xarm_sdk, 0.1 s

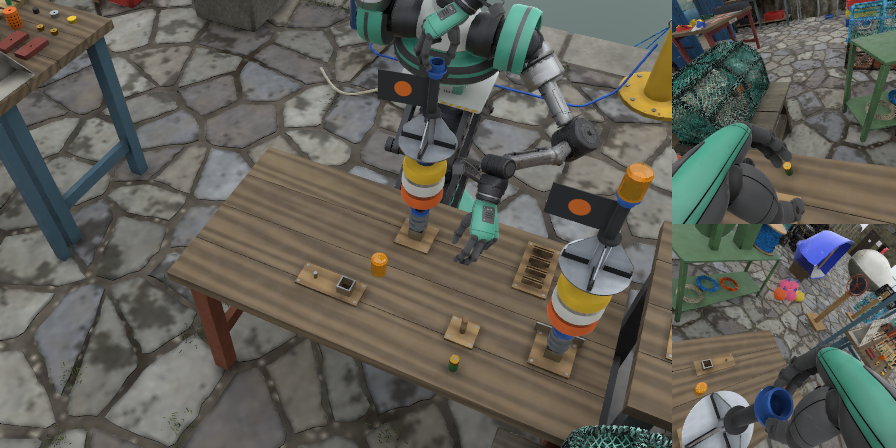R 368 77 647, 0 0 -100, 61 -79 0, 31, tips 15 22 125, 24 69 126, 6 68 125, -10 43 56, -22 41 51. L 610 257 311, 23 -36 -90, -86 -51 -1, 44, tips 15 -18 125, 24 -76 126, 6 -77 126, -10 -40 66, -21 -39 59. Base. Camera 1598 433 1523, -58 -30 -76, -44 90 -2
right.set_servo_cartesian([368.1, 76.6, 646.9, -179.9, -0.1, 37.6])
right.set_gripper_position(274)
right.move_thumb(14.7, 22.4, 124.9)
right.move_index(24.0, 68.6, 125.8)
right.move_middle(6.4, 68.2, 125.3)
right.move_ring(-10.0, 43.0, 56.2)
right.move_little(-22.1, 41.5, 50.8)
left.set_servo_cartesian([609.8, 256.8, 310.8, -179.4, -25.2, -59.4])
left.set_gripper_position(388)
left.move_thumb(14.7, -17.6, 124.7)
left.move_index(23.5, -76.3, 125.6)
left.move_middle(6.4, -76.6, 126.0)
left.move_ring(-9.7, -40.1, 65.9)
left.move_little(-21.5, -39.4, 59.1)
base.move(0.0, 0.0, 0.0)

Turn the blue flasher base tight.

right.set_servo_cartesian([368.3, 76.8, 646.6, -179.9, -0.1, 51.6])
right.set_gripper_position(292)
right.move_thumb(14.7, 21.4, 124.9)
right.move_index(24.0, 70.6, 125.8)
right.move_middle(6.4, 70.2, 125.3)
right.move_ring(-10.1, 43.2, 56.1)
right.move_little(-21.8, 41.5, 50.7)
left.set_servo_cartesian([609.6, 256.3, 311.0, -179.4, -25.2, -59.5])
left.move_thumb(14.8, -17.5, 124.7)
left.move_index(24.1, -76.3, 125.6)
left.move_ring(-9.7, -40.8, 65.9)
left.move_little(-21.3, -39.4, 59.2)
